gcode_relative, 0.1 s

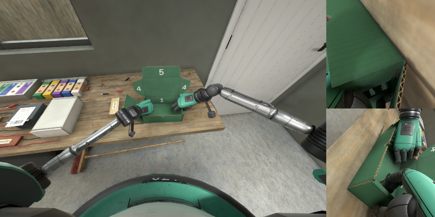R 476 -100 33, 28 3 -96, -3 100 2, 18, tips 15 43 124, 24 77 126, 6 76 125, -10 40 65, -21 39 58. L 518 114 19, 81 24 -53, -22 97 11, 0, tips 16 -35 107, 20 -49 106, 7 -46 64, -10 -44 56, -22 -42 51. Base. Head 1 50. Camera 94 1 534, 61 1 -79, 2 -100 0

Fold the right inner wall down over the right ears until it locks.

T1 G91 G1 X0.3 Y-1.7 Z-0.1 A0.2 B-0.1 C-0.1 S1.0
T1 M100 (thumb) 1.2 3.5 -3.7
T1 M100 (index) -0.2 -2.1 -1.0
T1 M100 (middle) -0.5 -2.1 -1.2
T1 M100 (ring) 0.0 0.2 -1.3
